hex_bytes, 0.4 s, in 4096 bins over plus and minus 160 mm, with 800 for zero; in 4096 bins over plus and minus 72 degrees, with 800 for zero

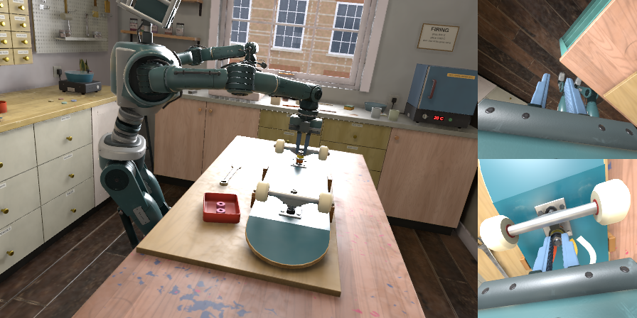R 264 368 1236, -1 100 0, 96 1 -27, 16. L 66 259 1834, -1 100 0, 27 0 -96, 26. Base. Camera 492, 3 32 95, 100 -10 0

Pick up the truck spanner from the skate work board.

800800800800800800C3C800800800800800800C3B800800800
